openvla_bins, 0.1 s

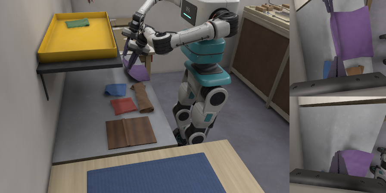R -141 -300 1595, -37 87 33, 89 23 38, 2. L -97 -187 1428, -43 72 55, 89 23 39, 2. Base. Camera 756, 1 -83 -56

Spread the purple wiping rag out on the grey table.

121 133 129 128 127 130 0 120 133 130 128 126 130 0 128 128 128
